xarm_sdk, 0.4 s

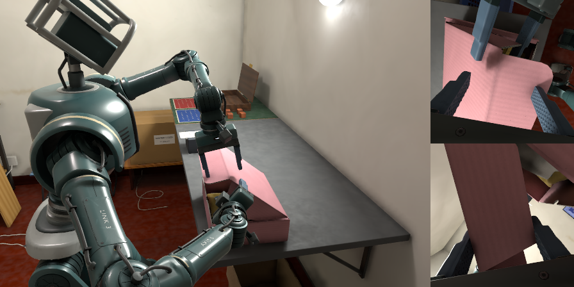R 417 -112 168, 27 95 -15, -63 6 -78, 70. L 394 -79 231, 20 -2 -98, -98 8 -20, 83. Base. Camera 202 -875 666, 19 90 -40, 98 -21 0
right.set_servo_cartesian([416.6, -112.3, 167.8, -100.9, 37.7, -22.7])
right.set_gripper_position(539)
left.set_servo_cartesian([394.4, -79.0, 230.9, -168.3, -0.1, -94.8])
left.set_gripper_position(638)
base.move(0.0, 0.0, 0.0)

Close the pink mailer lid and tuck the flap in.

right.set_servo_cartesian([417.8, -112.4, 169.6, -101.3, 38.7, -23.2])
right.set_gripper_position(502)
left.set_servo_cartesian([399.7, -78.7, 211.7, -168.3, -0.1, -94.8])
left.set_gripper_position(613)
base.move(0.0, 0.2, 0.0)
